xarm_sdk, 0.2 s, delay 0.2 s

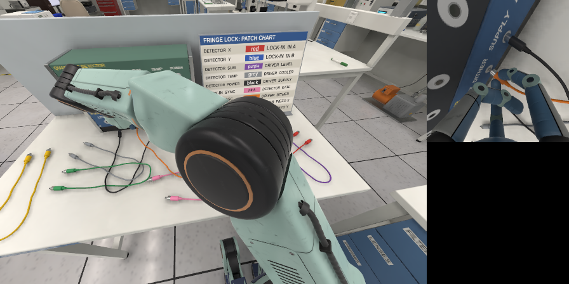R 549 424 918, 57 -1 -82, -82 1 -57, 17, tips 0 29 101, 11 3 145, -9 1 144. Base. Head -9 49. Camera 96 198 1276, 65 -10 -75, -15 -99 0
arm.set_servo_cartesian([548.9, 424.5, 918.2, -145.6, 0.2, -90.9])
arm.set_gripper_position(100)
arm.move_thumb(0.0, 28.6, 101.4)
arm.move_index(10.8, 3.1, 145.4)
arm.move_middle(-9.1, 1.2, 144.0)
base.move(0.0, 0.0, 0.0)
head.move(-8.6, 48.8)

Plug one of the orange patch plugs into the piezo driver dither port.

arm.set_servo_cartesian([551.1, 424.1, 918.2, -145.5, 0.2, -90.8])
arm.set_gripper_position(77)
arm.move_thumb(0.0, 27.5, 101.4)
arm.move_index(-6.2, -2.5, 135.7)
arm.move_middle(8.1, -3.3, 132.9)
head.move(-8.8, 48.8)
